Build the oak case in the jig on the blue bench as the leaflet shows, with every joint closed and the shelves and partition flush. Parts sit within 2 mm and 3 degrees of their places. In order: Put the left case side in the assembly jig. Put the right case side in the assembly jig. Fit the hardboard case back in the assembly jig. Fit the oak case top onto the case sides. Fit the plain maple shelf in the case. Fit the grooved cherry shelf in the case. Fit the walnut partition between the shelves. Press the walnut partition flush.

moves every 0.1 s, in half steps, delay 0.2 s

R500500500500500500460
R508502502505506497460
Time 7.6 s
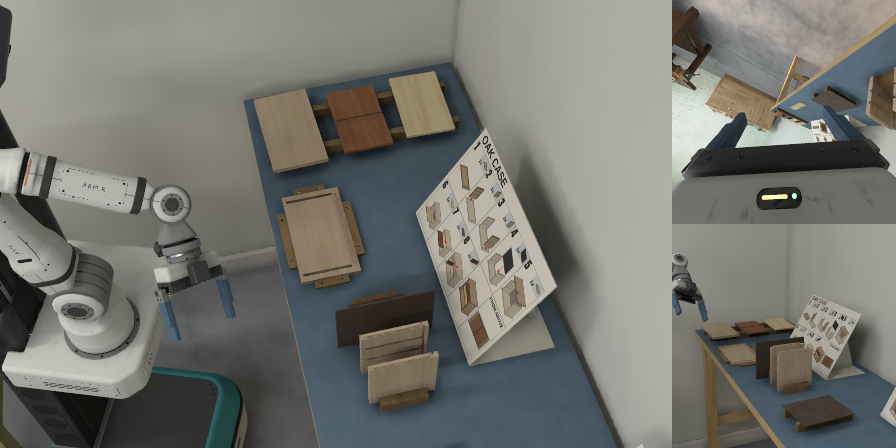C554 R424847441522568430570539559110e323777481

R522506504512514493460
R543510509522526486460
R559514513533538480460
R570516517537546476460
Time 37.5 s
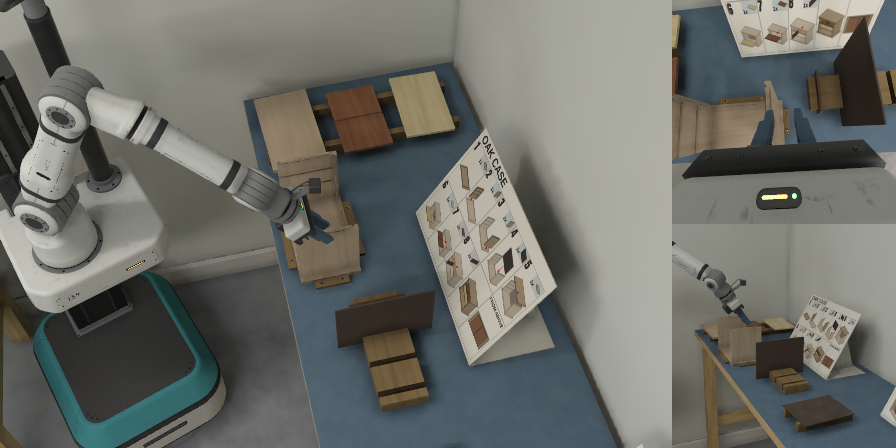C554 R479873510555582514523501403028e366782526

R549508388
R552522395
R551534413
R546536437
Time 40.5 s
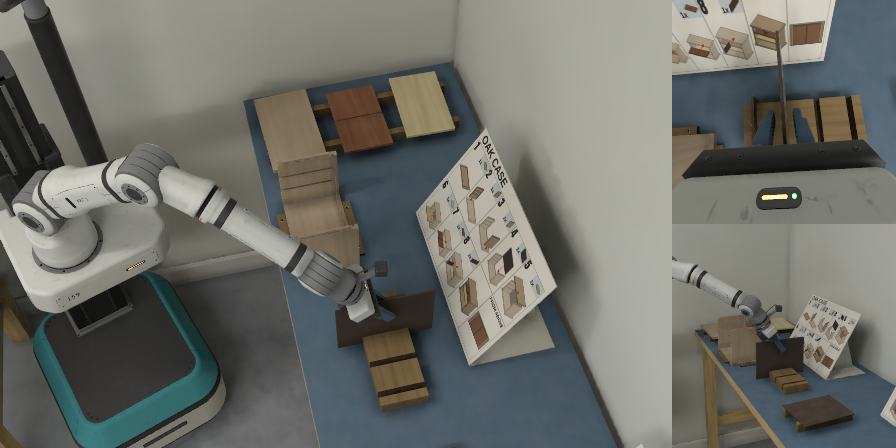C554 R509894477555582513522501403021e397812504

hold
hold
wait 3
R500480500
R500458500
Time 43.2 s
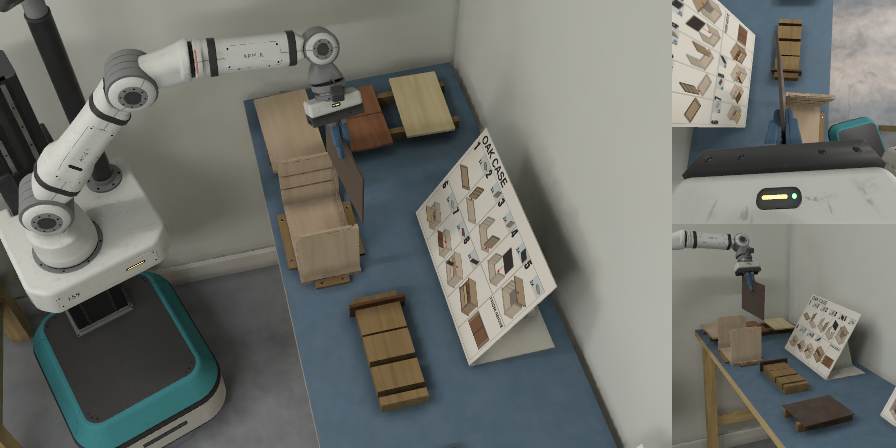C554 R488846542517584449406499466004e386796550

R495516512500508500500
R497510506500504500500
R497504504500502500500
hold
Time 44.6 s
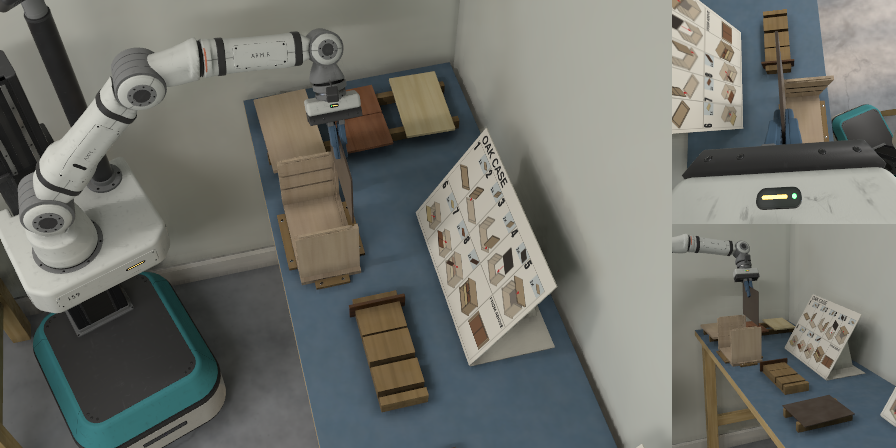C554 R486854547512584447403499477004e389799554

R501504497
R500506500497500499500
R499508503495500498500
R498508505
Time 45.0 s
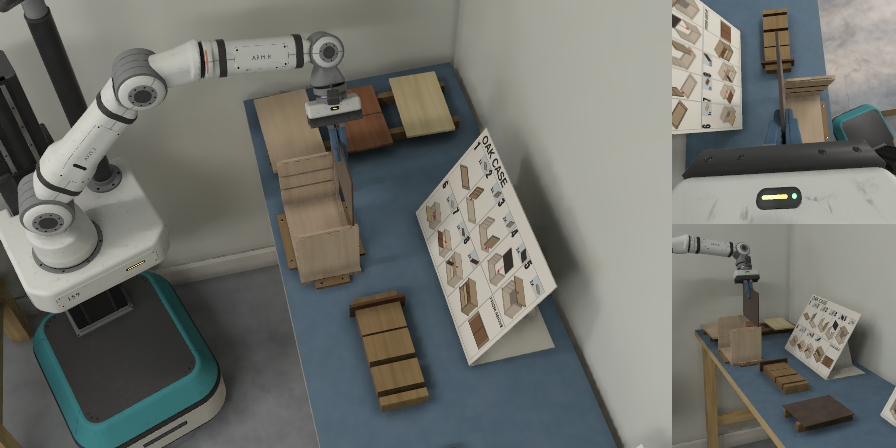C554 R486855547512584447403499477004e389799554

hold
hold
R500498500
R500502500
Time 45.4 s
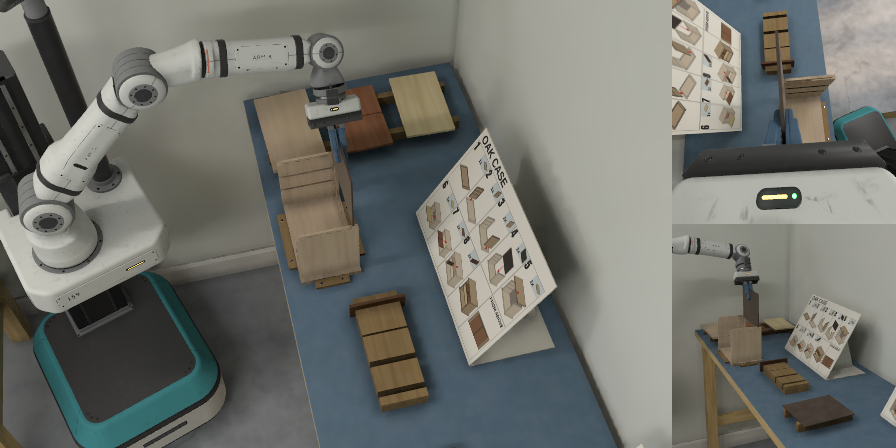C554 R486857547512582444403499477004e389799555

R500520500
R500540500
R500558500
R500568500
R500574500
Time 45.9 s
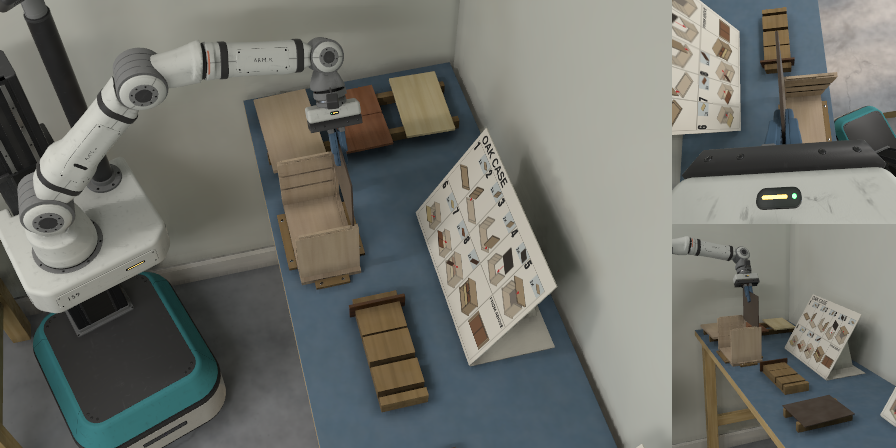C554 R486861547512582445403499477004e389799555

R501576502
R501576502
R501572502
R500566500
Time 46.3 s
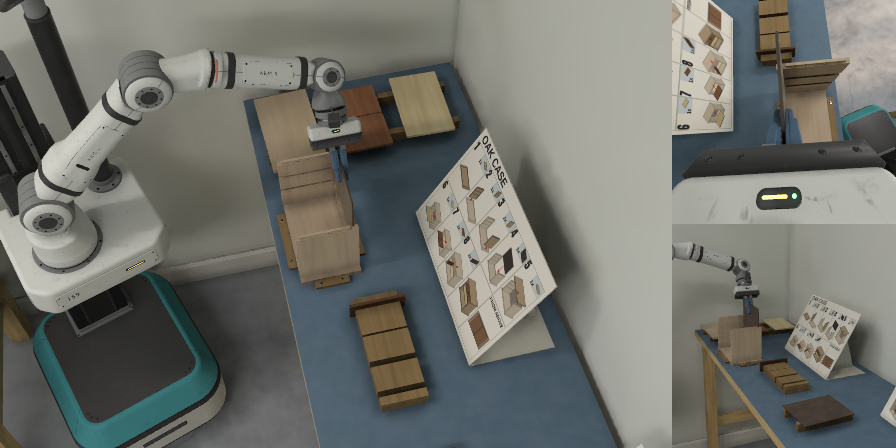C554 R486873547512582444403499477004e392802556

R502558499
R500544500
R500530500
R500518500
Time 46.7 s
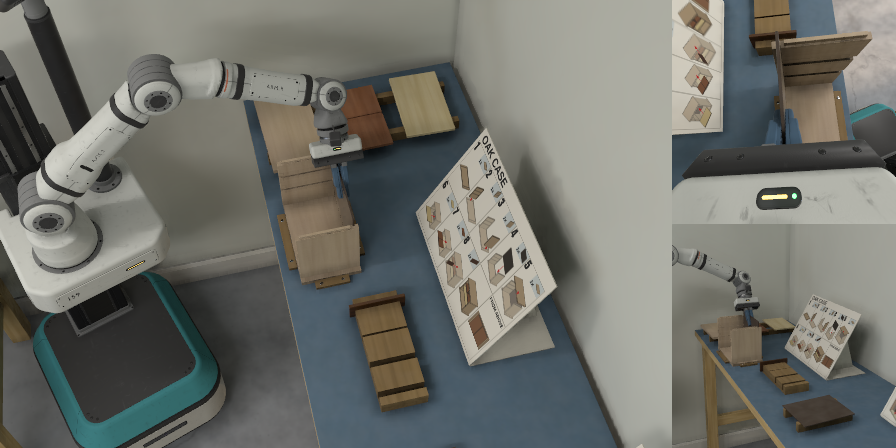C554 R486888547512582444403499477004e395806557

R500512500
hold
R502506499
hold
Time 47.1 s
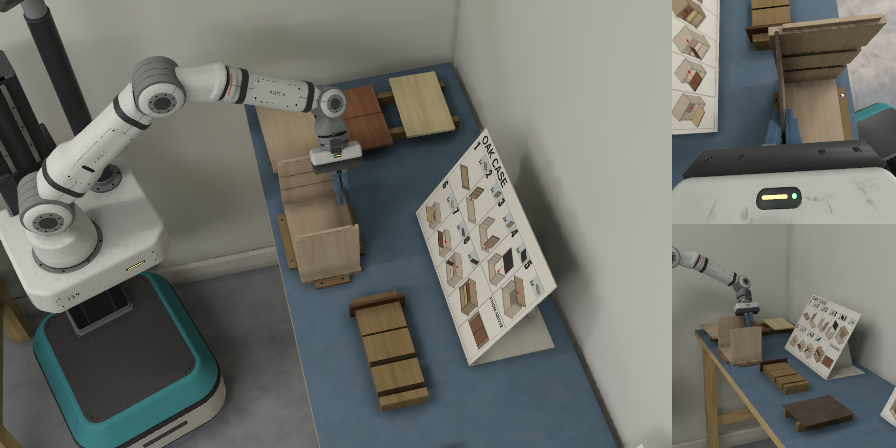C554 R486893547512582444403499477004e396807557

hold
R502504499
R502502499500500500524
hold
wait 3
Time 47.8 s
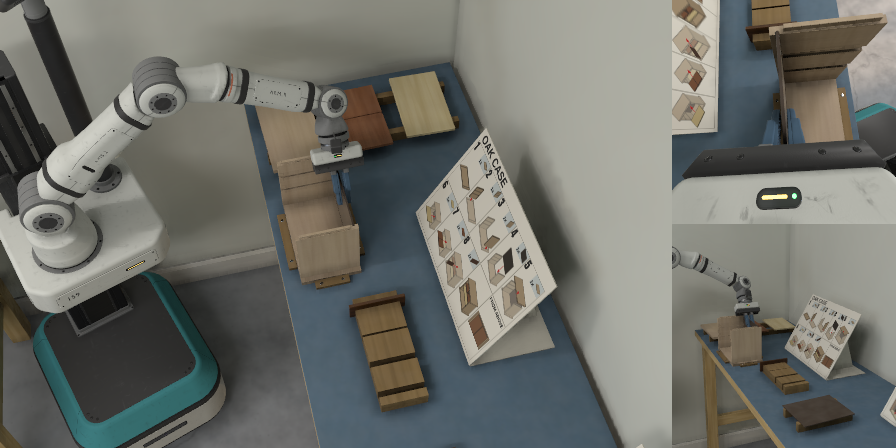C554 R486894547512582444403499478013e397807557

hold
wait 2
R498478501
R498458501
R498440501
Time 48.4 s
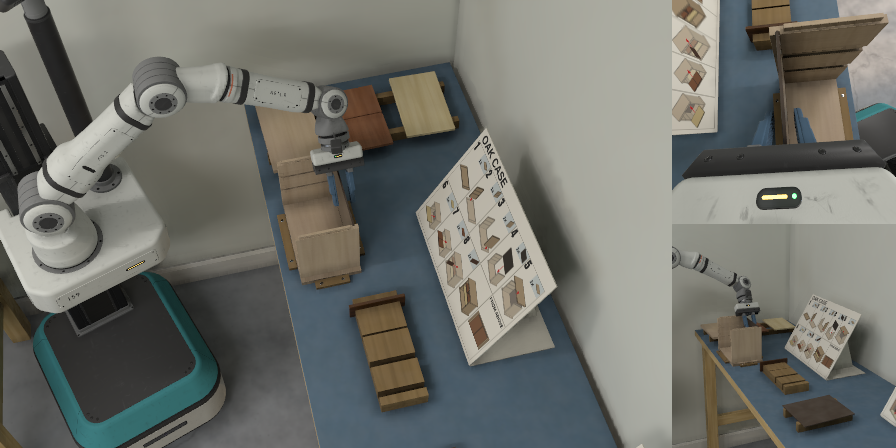C554 R486894547512582444403499478028e397807557

R498438501500498500540
R495440503502488499540
R490444507502474499540
R483448516502456499540
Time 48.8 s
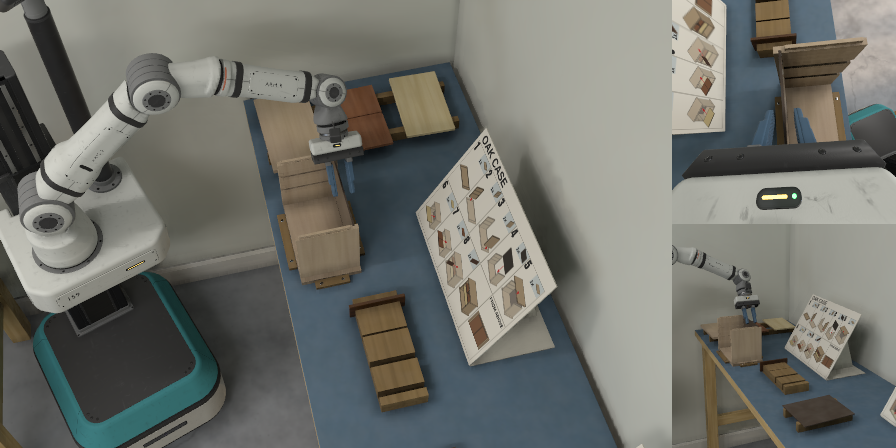C554 R486885548512582444403499477028e394804556

R478454523501442497532
R473466526501436497500
R471476527501434497500
R471486531498434496500
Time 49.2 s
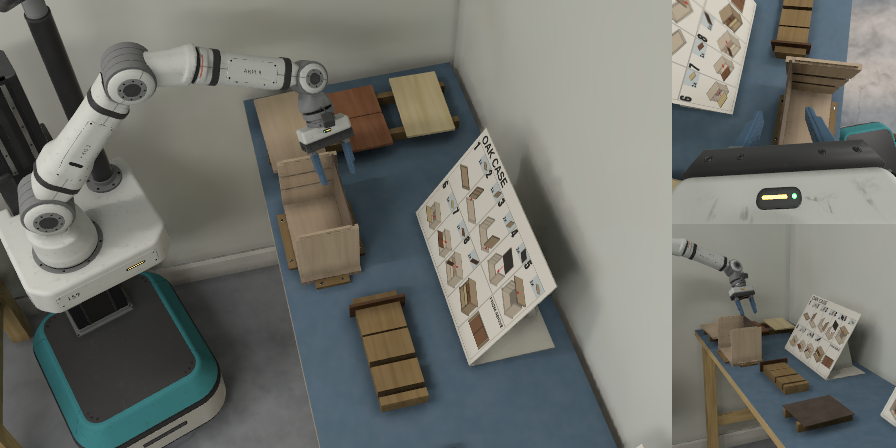C554 R483873551528583451413501451064e382793554

R470490532497434495500
R468492533495436496500
R468496533494436494500
R468500533493436490500
